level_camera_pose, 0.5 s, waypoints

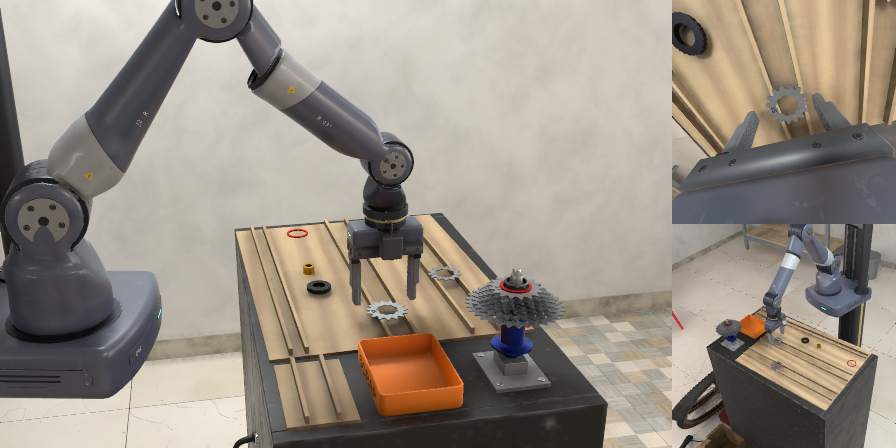R 69 577 1185, -1 100 0, 98 1 21, 79. Base. Camera 624, -1 36 93, 100 1 0
R517644546499600500598501521079 B500500500

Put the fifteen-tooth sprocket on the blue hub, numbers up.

R518649545500600500598500520079
